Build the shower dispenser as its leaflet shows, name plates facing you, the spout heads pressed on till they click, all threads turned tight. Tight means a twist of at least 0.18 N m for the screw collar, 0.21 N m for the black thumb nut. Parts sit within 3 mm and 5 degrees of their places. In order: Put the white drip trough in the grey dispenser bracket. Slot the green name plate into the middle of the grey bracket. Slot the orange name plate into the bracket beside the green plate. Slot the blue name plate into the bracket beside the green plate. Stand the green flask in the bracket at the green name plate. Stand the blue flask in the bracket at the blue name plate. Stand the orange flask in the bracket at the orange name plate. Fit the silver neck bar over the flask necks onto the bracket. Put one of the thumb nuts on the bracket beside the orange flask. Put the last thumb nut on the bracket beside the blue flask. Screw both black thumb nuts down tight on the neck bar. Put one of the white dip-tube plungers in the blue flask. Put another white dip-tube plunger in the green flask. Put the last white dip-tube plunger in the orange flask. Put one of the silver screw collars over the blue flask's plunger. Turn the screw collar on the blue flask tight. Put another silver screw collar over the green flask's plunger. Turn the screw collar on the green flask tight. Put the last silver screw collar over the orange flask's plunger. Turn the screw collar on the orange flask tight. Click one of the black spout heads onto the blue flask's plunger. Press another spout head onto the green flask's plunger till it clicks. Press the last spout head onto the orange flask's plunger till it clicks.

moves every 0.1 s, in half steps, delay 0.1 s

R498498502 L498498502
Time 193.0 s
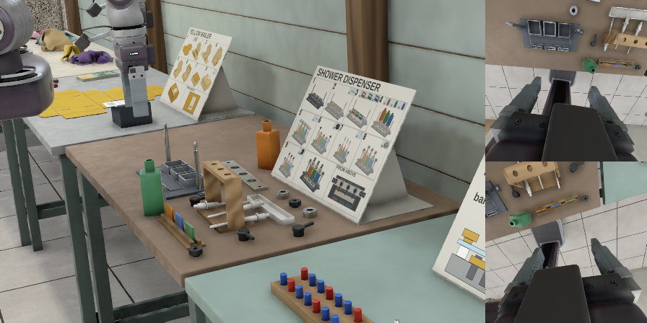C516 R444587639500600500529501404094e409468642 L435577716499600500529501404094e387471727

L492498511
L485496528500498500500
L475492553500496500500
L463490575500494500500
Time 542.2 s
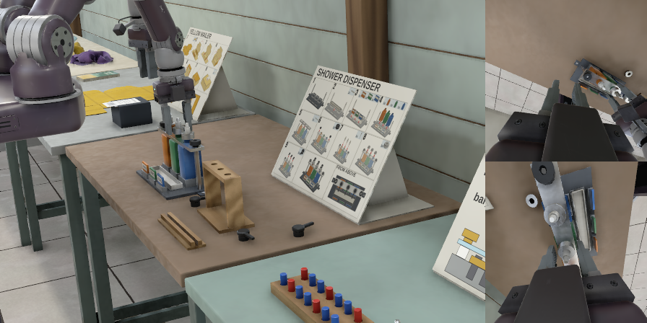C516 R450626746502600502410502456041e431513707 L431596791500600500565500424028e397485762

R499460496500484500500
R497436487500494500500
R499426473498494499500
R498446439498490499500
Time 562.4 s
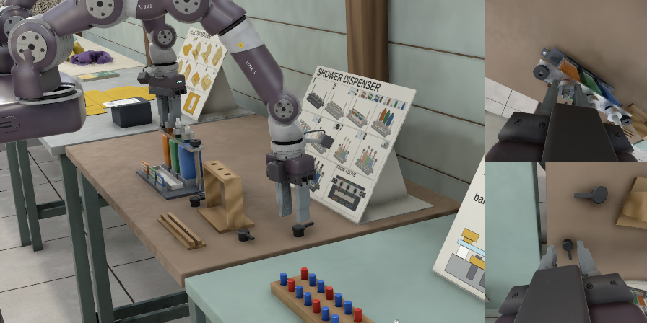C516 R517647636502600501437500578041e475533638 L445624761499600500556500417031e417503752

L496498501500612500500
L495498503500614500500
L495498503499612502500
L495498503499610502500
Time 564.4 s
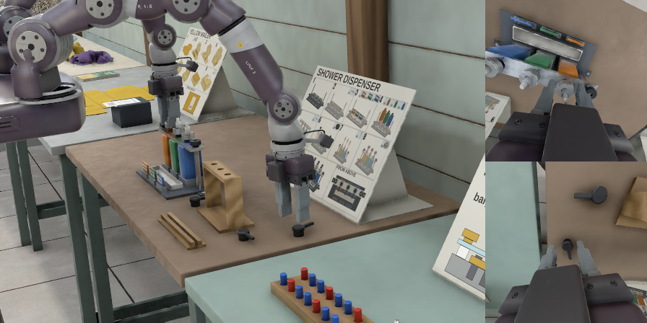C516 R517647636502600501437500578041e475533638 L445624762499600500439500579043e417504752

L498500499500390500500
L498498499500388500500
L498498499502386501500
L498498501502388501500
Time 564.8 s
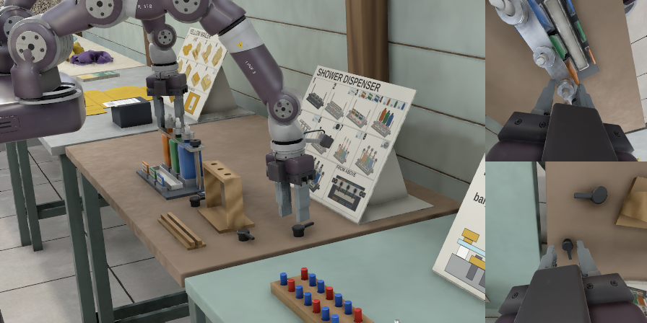C516 R517647636502600501437500578041e475533638 L445624761499600500402499520043e417504752

L498500501500388500500
L498500501500388500500
L496498501500388500500
L496498499500388500500
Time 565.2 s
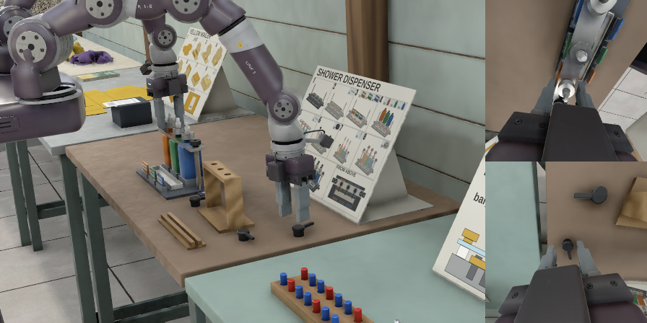C516 R517647636502600501437500578041e475533638 L445624761499600500420499440043e417504752

L498498499500388500500
L498498501500388500500
L498498501501388498500
L498500501501388498500
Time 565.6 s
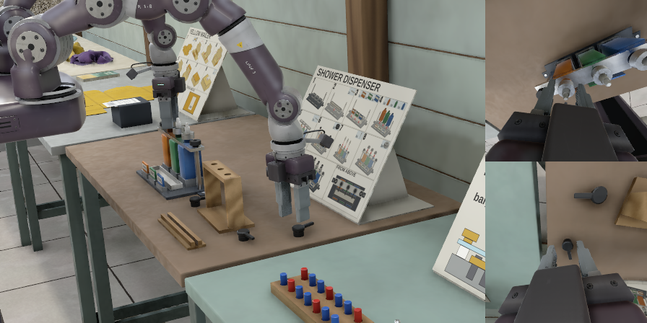C516 R517647636502600501437500578041e475533638 L445624761499600500490500400043e417504752

L498500499500388500500
L498498499500388500500
L498498501500388500500
Re498502499 L498498501500386500500e507498504
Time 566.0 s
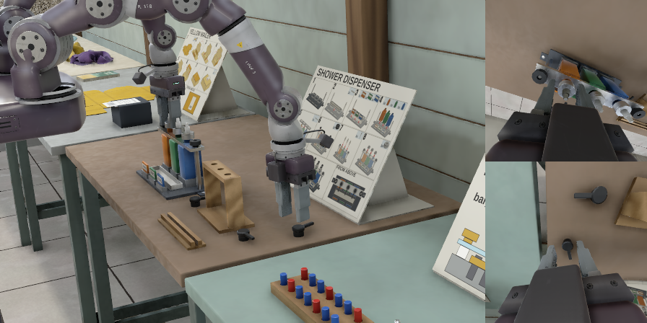C516 R517647636502600501437500578041e475533638 L445624761499600500574501433043e417504752

L498498501501386498500
L498500499501388498500
L498500499500388500500
L498498501500388500500
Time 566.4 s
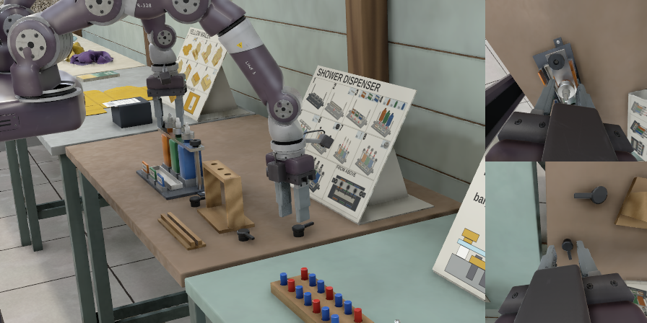C516 R517647636502600501437500578041e474533638 L445624761499600500600501501043e418503752

L498498501501388498500
L498498501501388498500
L498498499500388500500
L498498499500388500500
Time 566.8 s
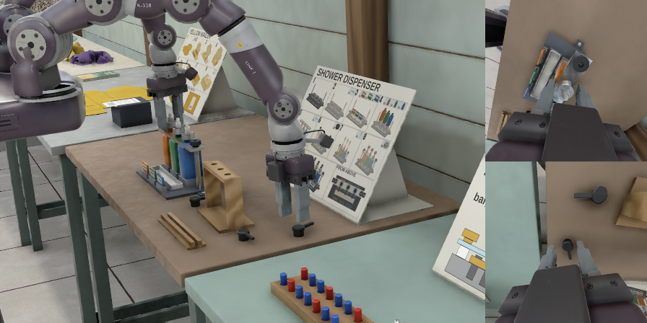C516 R517647636502600501437500578041e474533638 L445624761499600500559501581043e418503752

L498500501500388500500
L498500501501396498500
L496498501501434498500
L496498499500476500500
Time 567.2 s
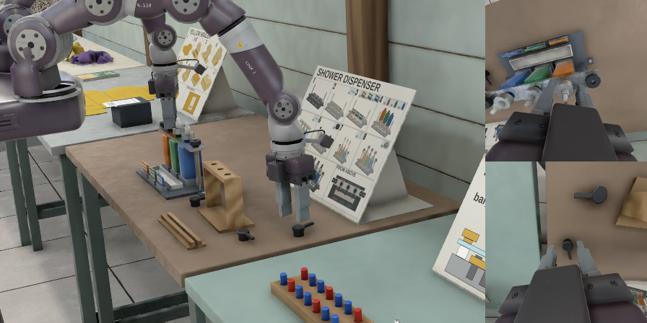C516 R517647636502600501437500578041e474533638 L445624761499600500493500600043e418503752

L498498499
L499498502500500500460
L498498501500500500460
L498500501500500500460
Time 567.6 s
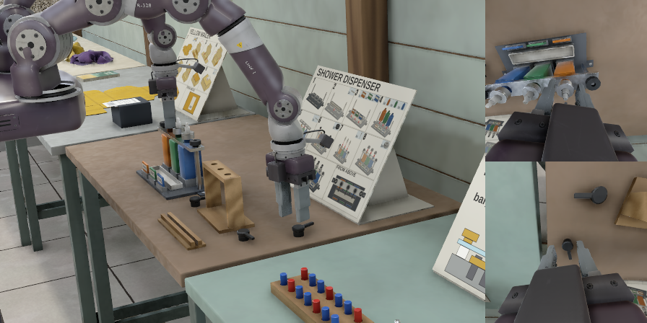C516 R517647636502600501437500578041e474533638 L445624761499600500491500600031e418503752

hold
hold
hold
L498500501500548500500
L497500503501594498500
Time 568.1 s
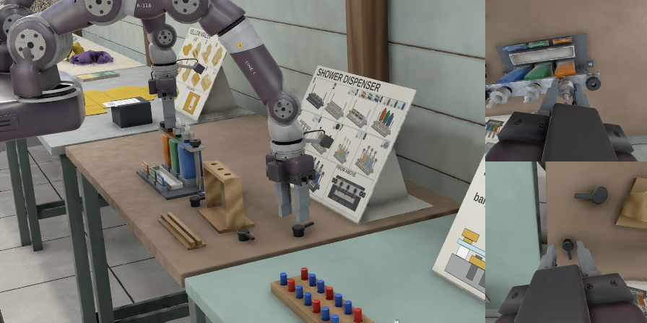C516 R517647636502600501437500578041e474533638 L445624761499600500495500600031e418504752

L498500501500612500500
L498500501500612500500
L498500501500614500500
L498500501500612500500
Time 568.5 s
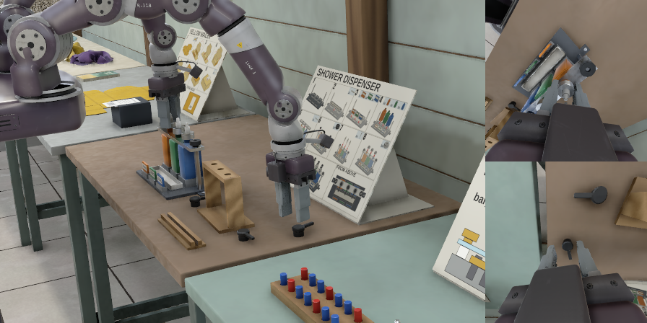C516 R517647636502600501437500578041e474533638 L445624761499600500570501572031e418503752

L498500501500612500500
L498500501500612500500
L498500501500612500500
L496500501500612500500
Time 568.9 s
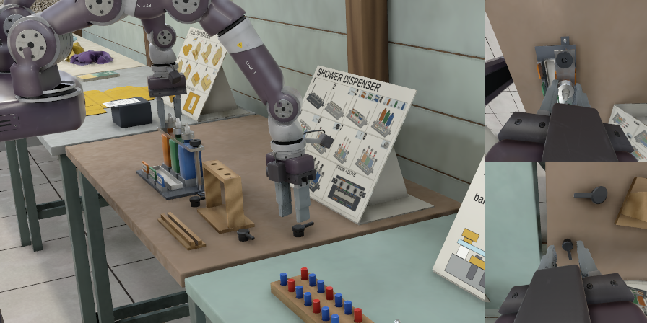C516 R517647636502600501437500578041e474533638 L445624761499600500600501497031e418504752

L496500501499614502500
L496500501499612502500
L496500501500612500500
L496500501500612500500
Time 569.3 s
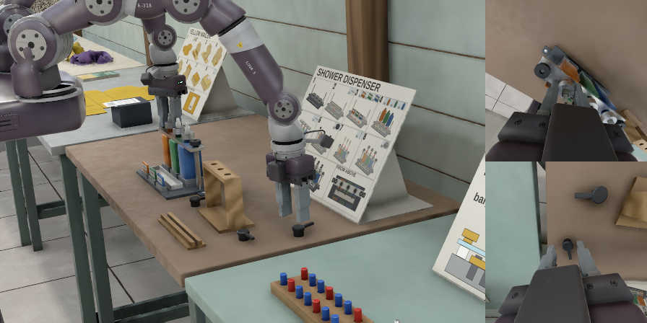C516 R517647636502600501437500578041e474533638 L445624761499600500565500424031e418504752

L496500501499614502500
L495500503499612502500
L495500503500614500500
L495500503500614500500
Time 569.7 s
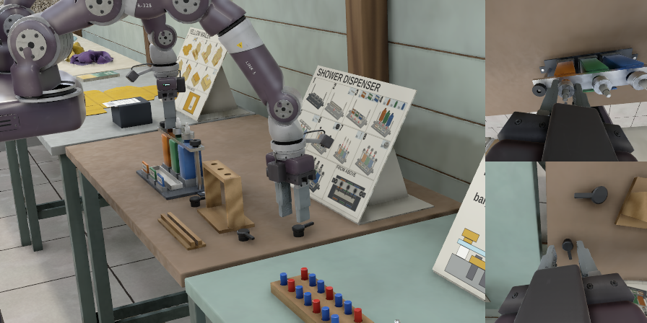C516 R517647636502600502437500578041e474533638 L445624761499600500487500401031e418504752

L495500503500612500500
L495500503500612500500
L495500503500612500500
L495500503500614500500
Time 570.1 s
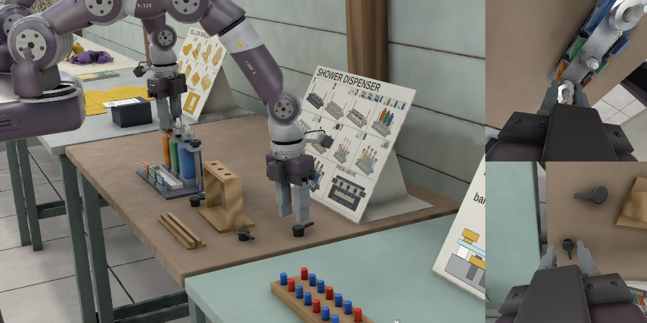C516 R517647636502600501437500578041e474533638 L445625761499600500424499435031e418504752

L497500503500614500500
L497500503500614500500
L497500503500612500500
L497500503500612500500
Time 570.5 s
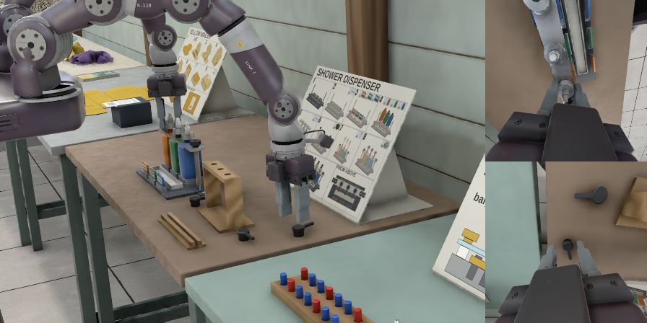C516 R517647636502600501437500578041e474533638 L445625761499600500403499523031e418504752

L497500503500614500500
L497500503500604500512
L497500503500566500500
L498498501500518500500
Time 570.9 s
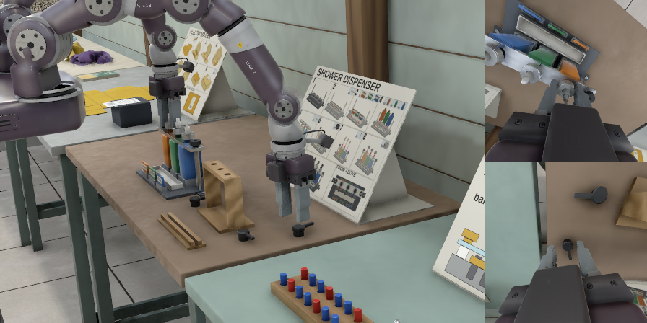C516 R517647636502600501437500578041e474533638 L445625761499600500441499581043e418504752

L498498501501460498500
L498498501501416498500
L496498499500398500500
L498498499500396500500
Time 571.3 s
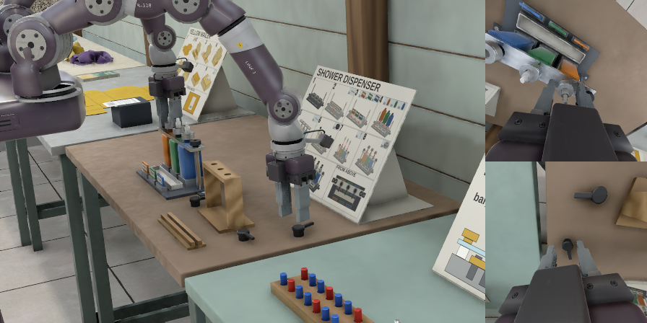C516 R517647636502600501437500578041e474533638 L445625762499600500426500567043e418504752

L498500501500394500500
L498500501500392500500
L498498501500394500500
L498498499500396500500
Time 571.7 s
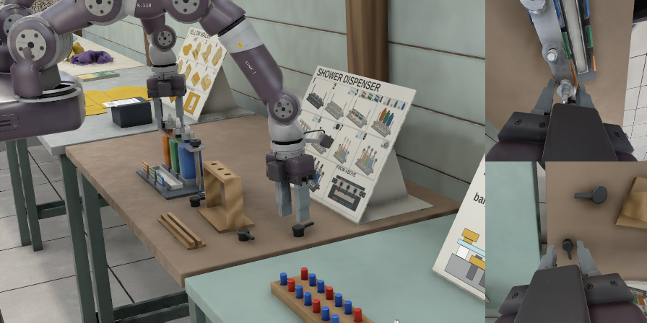C516 R517647636502600501437500578041e474533638 L445625761499600500400499495043e418504752

L498498499500394500500
L498498501500394500500
L498498501500396500500
L498500501500394500500
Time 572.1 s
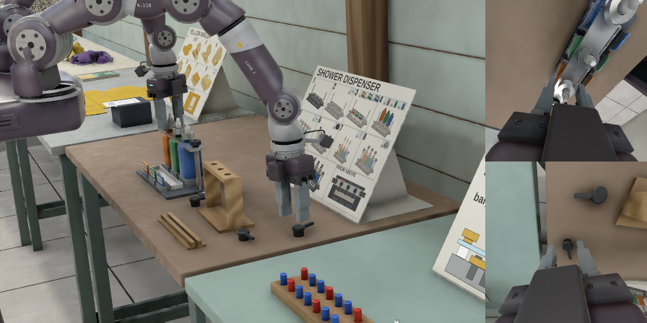C516 R517647636502600501437500578041e474533638 L445625761499600500433499426043e418504752

L498500499500394500500
L498498499500396500500
L498498501500394500500
L498498501500402500500
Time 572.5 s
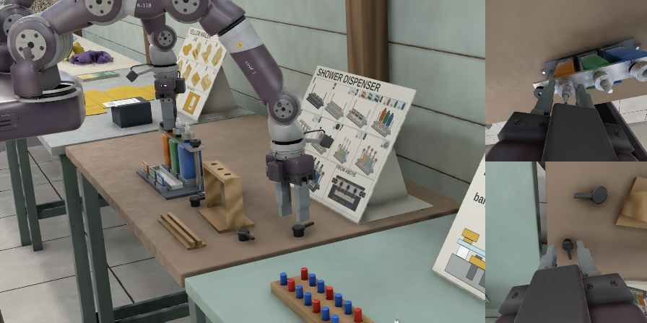C516 R517647636502600501437500578041e474533638 L445625761499600500514500401043e418504752

L498498501501438498500
L498498499501476498500
hold
L498500501500500500460
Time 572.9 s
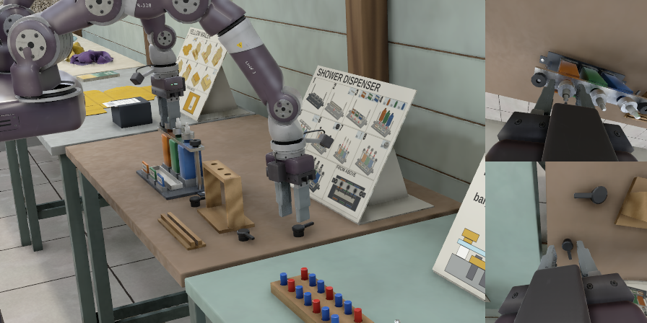C516 R517647636502600501437500578041e474533638 L445625761499600500550501413043e417504752

L498500501500502500460
L498498501500502500460
hold
L496498501500508500500
